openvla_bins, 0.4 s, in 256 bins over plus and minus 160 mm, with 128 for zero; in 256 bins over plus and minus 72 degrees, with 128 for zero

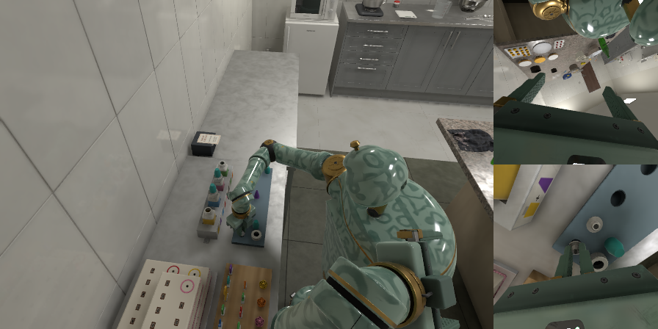R -21 263 1144, 0 72 69, 71 -48 51, 13. L 281 166 419, 81 11 58, -4 -97 24, 110. Base. Camera 1846, 0 -72 -69

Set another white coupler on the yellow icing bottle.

100 82 97 128 111 112 20 128 128 128 128 128 128 255 128 128 128
